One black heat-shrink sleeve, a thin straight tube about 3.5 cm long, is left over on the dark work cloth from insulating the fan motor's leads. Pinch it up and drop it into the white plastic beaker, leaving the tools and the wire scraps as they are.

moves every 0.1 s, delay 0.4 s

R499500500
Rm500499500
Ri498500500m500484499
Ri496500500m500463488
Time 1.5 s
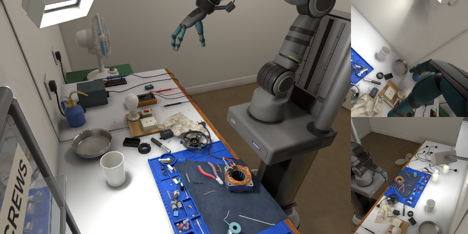C537 R512569443500600500406500465081t513490603i518589604m503590605e612539458

Ri496500500m501452468
Ri497500500m502463463
Rm502482471
Rm501495487
Rm500498494
Rm500500496
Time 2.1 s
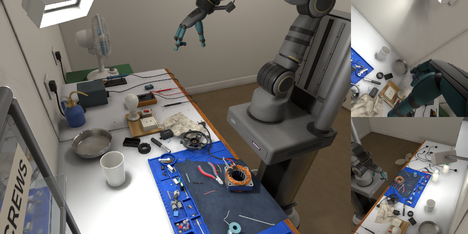C537 R512570443500600500406500465063t513490603i514589604m504541579e612539458

R500506493500497500500t500506501i499495501
R501515481500492500500t500509500i499490498
R503525467500487500500t500512495i500488494
R504532457500483500500t500513488i500487487
R505536453500481500500t500512487i501489488
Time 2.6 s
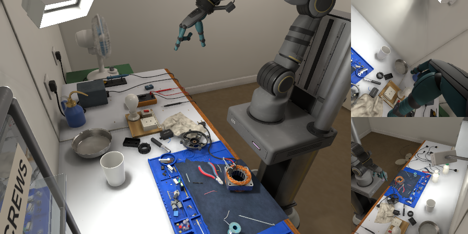C537 R512570443500600500407500464059t513490604i513588604m505537563e612539458

R505538452500480500500t500511491i500490493
R505540452500480500500t501511496i501490498
R505541452499479500500t501510498i501489500
R505542453499479500500t501512499i501489500
R505542454499480500500i501495500
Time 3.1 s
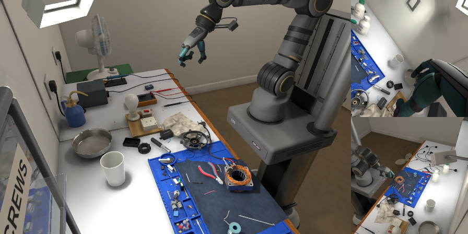C537 R514582427500600500417500445032t513508593i513569592m505537563e611539460

R505543455500480500500i501496500
R505544456500480500500t500502500i500499500
R504546457499480500500t500498499i501492497m500500499
R504548459499480500500t500497500i500499500m500500499
R504550462499480500500t500500499i500498499m499500500
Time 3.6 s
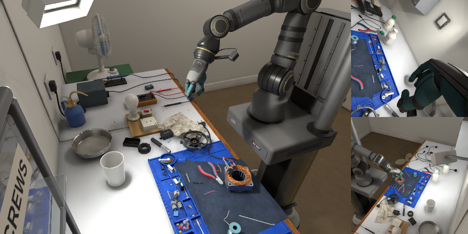C537 R516602404500600500441500420010t514524591i515556592m505537563e599536457

R503551465499480500500t501509497i501493497m500500499
R502552469499480501500t501502500i500502500m500500501
R501554473499480501500
R501550481499482501500t500497502m500500501
R500542488499486500500
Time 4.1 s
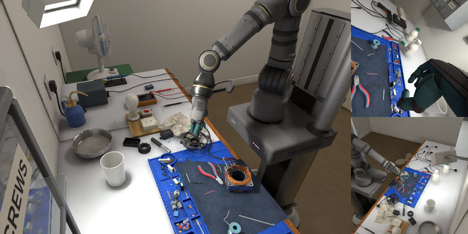C537 R518622388501600501465501406008t514523590i515552591m505537562e586535445

R500528495499491500500
R500515499499495500500
hold
hold
hold
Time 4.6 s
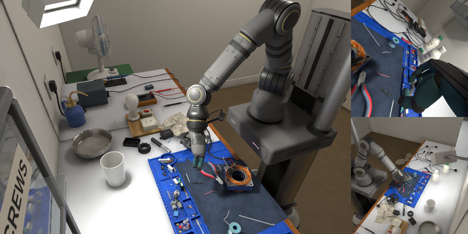C537 R519643378500600500491501400008t515525591i515554591m505537563e572541425

R499499500
hold
R499506500
R499516499
R499524498500499500500
R499528497
R500529498500499500500
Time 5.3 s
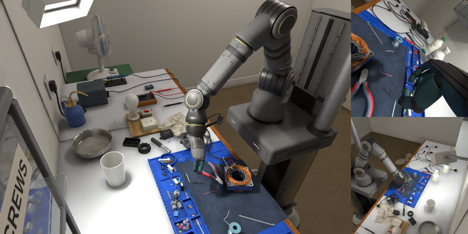C537 R519645378500600500494500400008t515525591i515554591m505537563e569543423

R500529499
R500526500
R499521500
R499514501
R500509500
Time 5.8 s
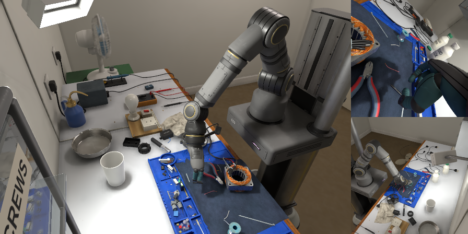C537 R519657377500600500495500400008t515525591i515554591m505537563e564548418

R500505501
hold
hold
Rt500501500
Rt500505500i500496501
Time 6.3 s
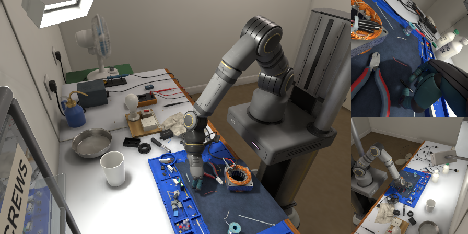C537 R519664377500600500495500400008t515525590i515554591m505537563e559553415

hold
Rt500504500
Ri500501500
hold
Rt500501500
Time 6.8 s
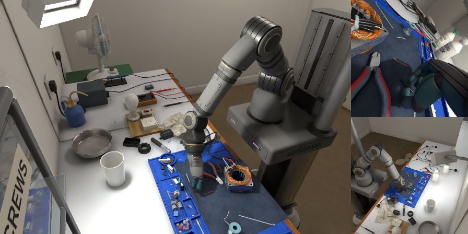C537 R519664377500600500495500400006t515527590i515553591m505537562e559553415

Rt500502500
hold
Rt500503501
hold
hold
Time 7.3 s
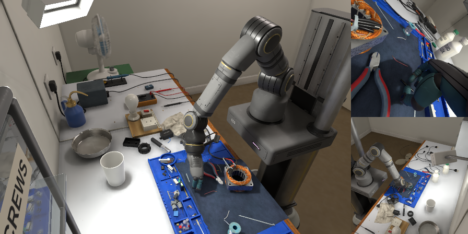C537 R519664377500600500495500400002t515530590i515553591m505536562e559553415

Rt500499499i500498500
Rt500502498i500496499m500500498
Rm500500497
R500499501
R500495501m500500497
R500488501i500498500m500500497
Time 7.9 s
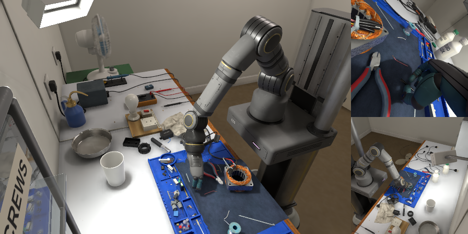C537 R519664377500600500495500400001t515532591i515554591m505536562e559553415

R499481501t500501500
R499474501t500501502i500497502m500500504
R500466500t500502502i500497501
R500470500i501496501
R500481501t500502501i501495500
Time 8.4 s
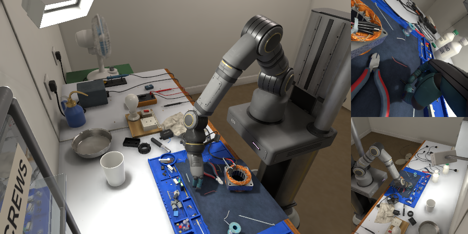C537 R519663377500600500495500400000t515534589i515550590m505537558e560552416

Rt500502500i501495500
Rt500501499i500498499
Rt500503498i500497498m500500498
R500501500500499500500
R500507499500496500500t500500499i500501499m500500499
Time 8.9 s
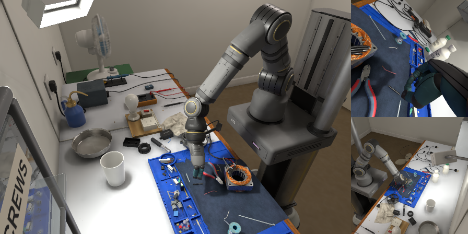C537 R519651377500600500495500400000t515535591i516546592m505536562e566546420

R500513498500493500500t500493500i499506500m500500501
R499517497500491500500t500489501i499509500m500500502
R499518498500491500500t500490500
R500518499500494500500t500494500
R500518500
R500517500
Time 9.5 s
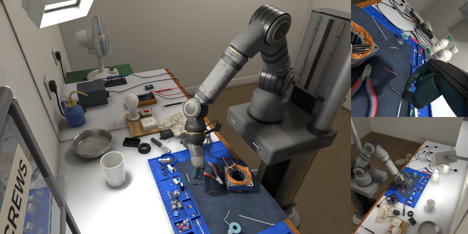C537 R519653376500600500499500400000t515535590i516547592m505536561e564547419

R499514500
R500511500
R500507501
R500504501
hold
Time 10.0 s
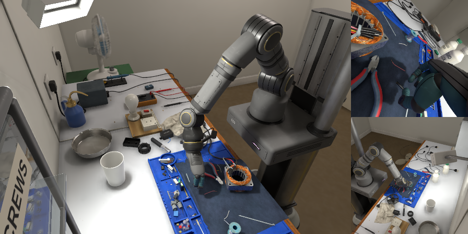C537 R519662376500600500508500400008t515525591i515554592m505537562e558553415

hold
Rt500504500i500497500
Rt500505500i500495500
hold
Ri501495500
Rt500502500i500497500
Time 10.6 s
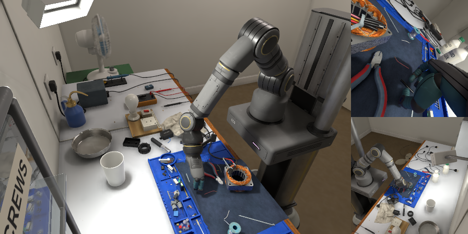C537 R519664376500600500508500400008t515525590i515554591m505537562e557554415

Ri500501500
Rt500503500i500501500
Rt500503500
Rt500504500
hold
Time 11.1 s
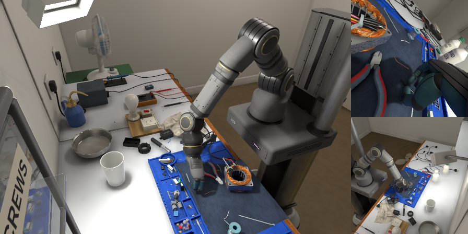C537 R519664375500600500508500400001t515530591i515550592m505536562e557554415

Rt500503500
Rt500503500
Rt500503500
Rt500504500
hold
